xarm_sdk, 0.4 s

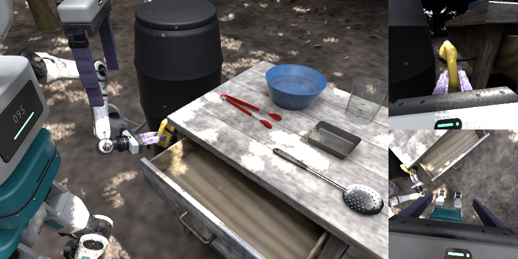R 372 -16 1252, 0 0 -100, 0 -100 0, 128. L 400 440 695, 83 51 -23, 55 -83 11, 26. Camera 558 -523 1552, -1 76 -65, 100 0 -1
right.set_servo_cartesian([372.4, -15.9, 1252.2, 180.0, 0.0, 0.0])
right.set_gripper_position(850)
left.set_servo_cartesian([399.9, 440.4, 695.2, 153.8, -75.0, 58.8])
left.set_gripper_position(172)

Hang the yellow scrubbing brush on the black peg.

right.set_servo_cartesian([372.3, -16.0, 1252.2, 180.0, 0.0, 0.0])
left.set_servo_cartesian([407.2, 427.9, 674.8, 154.0, -75.0, 58.6])
left.set_gripper_position(3)
